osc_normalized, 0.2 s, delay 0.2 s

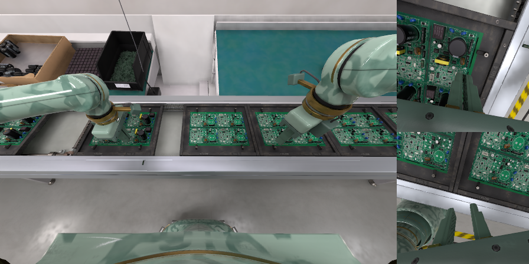R 400 -245 174, 0 1 -100, 48 -88 0, 25. L 450 261 85, 0 1 -100, -100 0 0, 4. Base. Head 0 57. Camera 211 0 497, 54 0 -84, 0 -100 0

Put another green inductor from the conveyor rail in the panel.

[0.000, 0.000, 0.000, 0.000, 0.000, 0.000, 0.54, -0.004, 0.000, -0.023, 0.000, 0.000, 0.000, 1.00, 0.000, 0.000, 0.000, 0.000, 0.000]
